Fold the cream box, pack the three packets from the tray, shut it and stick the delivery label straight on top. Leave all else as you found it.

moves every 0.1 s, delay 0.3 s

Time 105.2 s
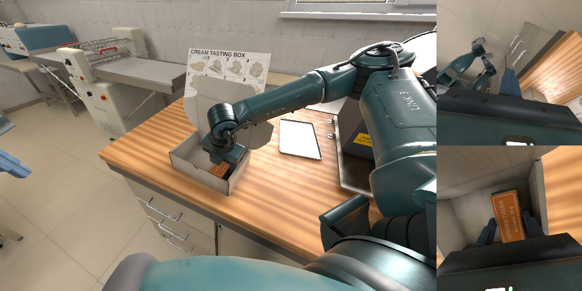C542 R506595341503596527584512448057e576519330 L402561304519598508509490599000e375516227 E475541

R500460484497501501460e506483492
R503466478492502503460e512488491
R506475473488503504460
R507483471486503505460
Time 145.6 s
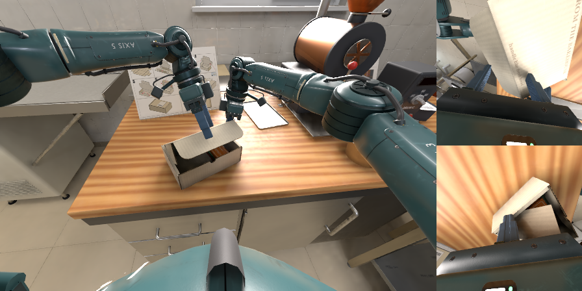C543 R510585369482598492501492400000e561530311 L497563341534590475499528596075e421512307 E502542

L498508502518500500500
L499509502518500501493
L499509503518500501500
L499509503518500500491e491488490
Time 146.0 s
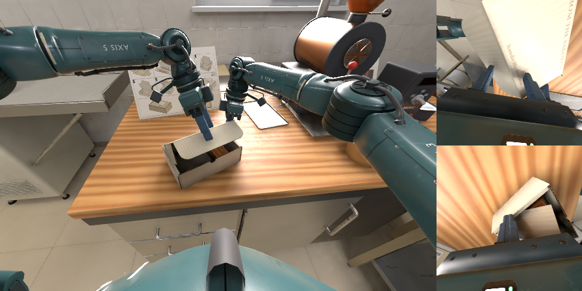C543 R510585369482598492501492400000e561530311 L497564341534593485498517599063e417510305 E502542

L498508505518500500500
L498508505518501500500
L498510503516500500500
L498512500514500501500
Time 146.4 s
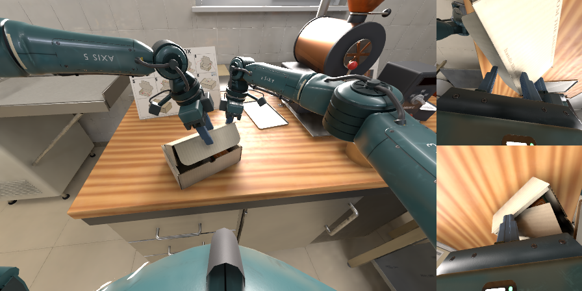C543 R510585369482598493501493400000e561530311 L497567341534593514498486599048e412505301 E502542

L498514498512500501500
L498515497510500501497
L498517496508500501500
L498518495505500501500e504501503
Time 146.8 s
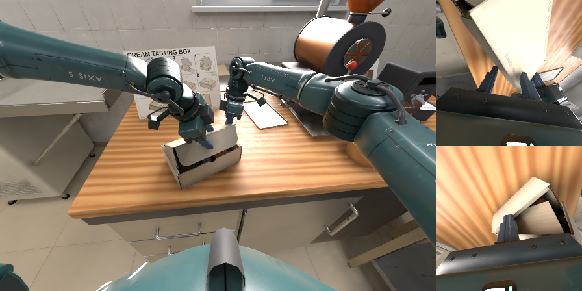C543 R510585369482598493501493400000e561530311 L497570341534587536498463593048e410501298 E502542

L497520495e504503504
L497521494
L497522494
hold
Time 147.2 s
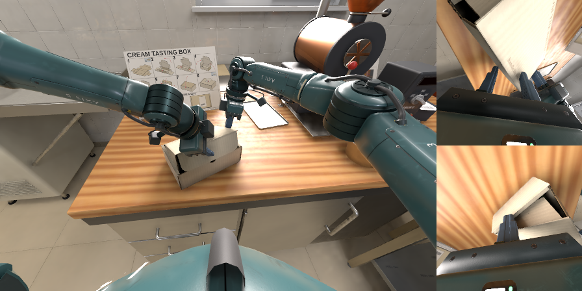C543 R510585369482598493501493400000e561530311 L497574339535582546498451587047e411501298 E502542

hold
hold
L496520495493501503506
R495519496 L497517497
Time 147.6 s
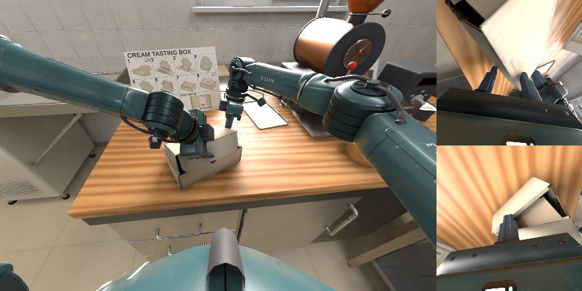C542 R510585370482598493501493400000e561530311 L498575339535580549497448586049e411501298 E502542

R496514497 L497512499
R497512497 L497506501
R497511497 L497501504495500502500
L497497506497500502505
L496493509
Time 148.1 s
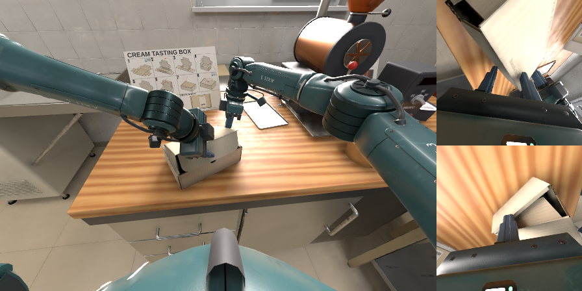C543 R510585369482598493501493400000e561530311 L498575339535580549497449586049e411501298 E502542

L496495510
L496500511
L496504509
hold
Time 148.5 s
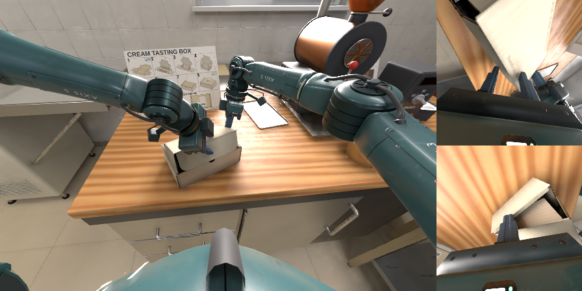C543 R510585369482598492501492400000e561530311 L497573339534583543499454589044e411500297 E502542

hold
hold
R500513499 L497504505498499500506
R500515499 L496504505496499500490e501500500
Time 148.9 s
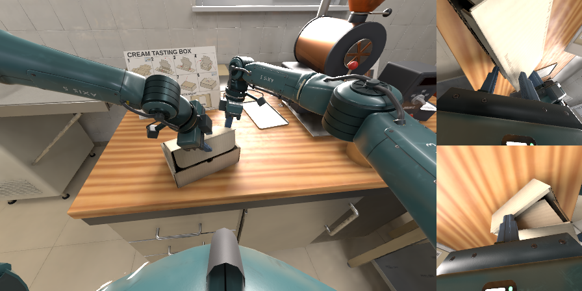C543 R510585369482598492501492400000e561530311 L496572341534583544499454589043e410500297 E502542

L497503506498499501497
L497503506500499501497
L497503507502500501500
L497503508503500501500
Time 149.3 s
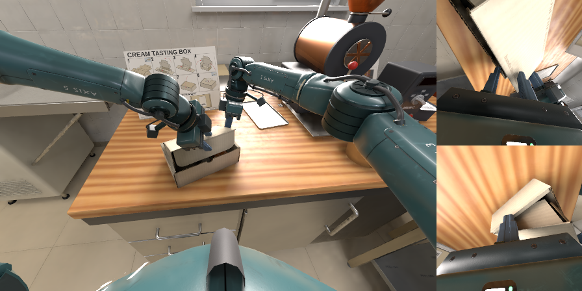C543 R510585369482598492501492400000e561530311 L496573341534584542499456590037e410500297 E502542

hold
hold
L498507506503500500500
L498511505505500500503
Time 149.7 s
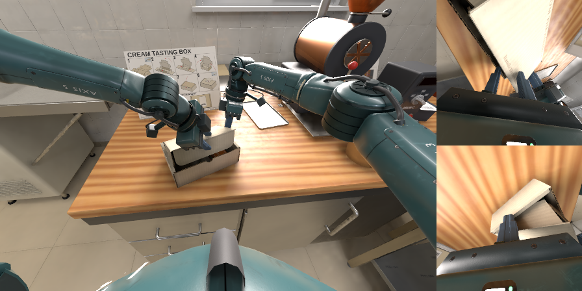C543 R510585369482598492501492400000e561530311 L495573342534584543499455589034e410500297 E502542

L499514504505500501500
L499514503503500501516
R500515499 L499512500498499501500
R500512499 L498510497493499501521e503499501
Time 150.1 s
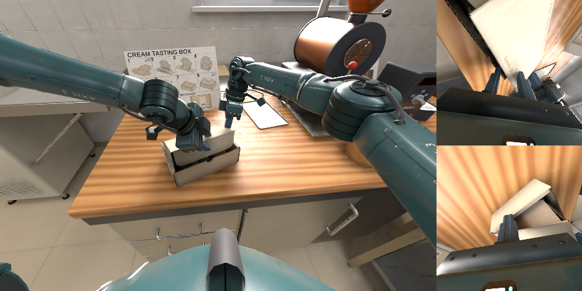C543 R510585369482598492501492400000e561530311 L495574342535582546499451587036e410500297 E502542

R503497500 L499511494492500501500e503499501
R508480501500500499540 L500513492492500501513e503502503
R524473497504499498500 L501516491493500501500e503504505
R542478491509499498500 L501520492494499500500
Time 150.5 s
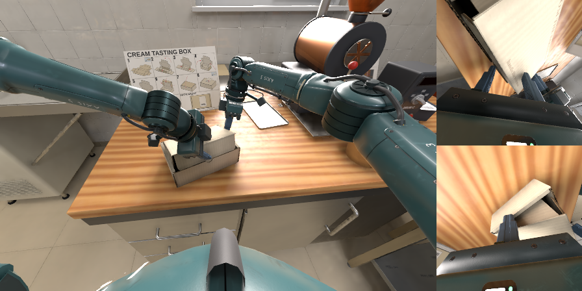C543 R510585369482598492501492400000e561530311 L495578340534583544499453588061e411501298 E502542

R552488488510498498500e566480484 L501522494
R553491487510497498500e562485479 L501521497
R553492486510497497500e557489475 L500513499
R553493487511498497500 L500502500
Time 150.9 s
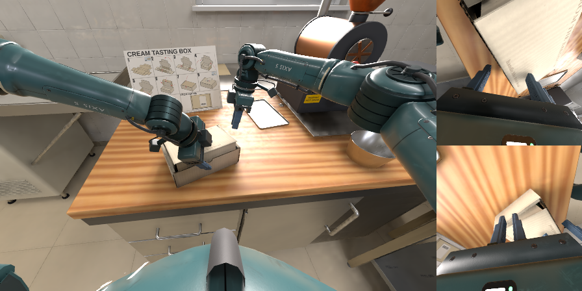C543 R520576367484599497502498400019e574524309 L496584336534586537500461592075e412503299 E502542

R554493487511498497500 L499486498
R552493486510498498500 L497470498499500500460
R552492484510499498500 L488466504499501499460
R552492483509500497500 L478474510498501497460
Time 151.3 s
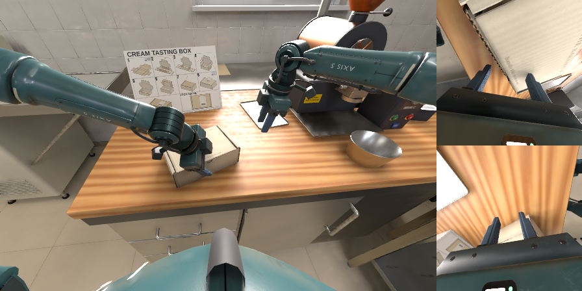C543 R543573361488598513506514401040e599518298 L496588336534587536499462592075e413506301 E502542

R551493481509500497500 L469484516497500496460
R550494480509501497500 L464491519496500495460
R550494478508503497500 L462494520496501495460e470516482
R549494477508504497500 L462494520497501495464
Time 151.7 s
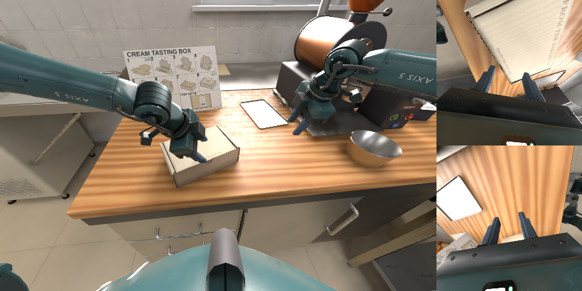C543 R565569354491596528509529405040e618519282 L491576337536587534499463593054e405502294 E502542

R548494474507505498500 L462494520497501495500
R548494473507506498500 L462495519497501495500
R547495471506507498500 L462494520497501495500
R546496470506508498500 L462494520497501495500
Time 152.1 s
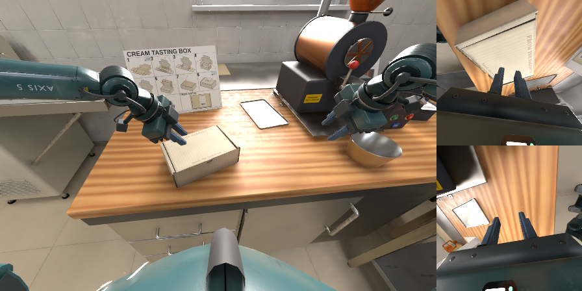C543 R587566345496591541507541409040e631524261 L475572345543585530497468595018e392509286 E502542

R545496469506508498500 L462494520497501496500
R544496467505509498500 L465494518497501496500
R544495466505510498500e495523454 L478496511
R544496466505510498500e492525455
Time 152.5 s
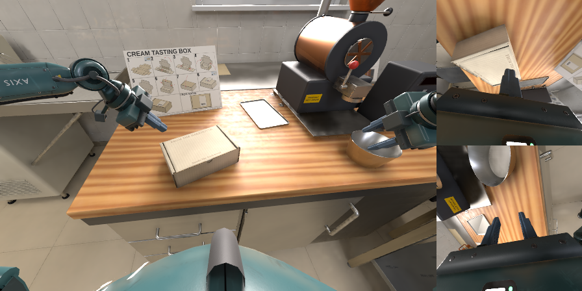C543 R607564332503586550499550414040e637532239 L458569354550583525496473596000e385516281 E502542

R545497466506510499500e488524459 L500500501500500500500
R545497466505510499500e487521461 L501501500
R545495466505510498500e485520465 Le501498500
R544495466505510498500e484519469
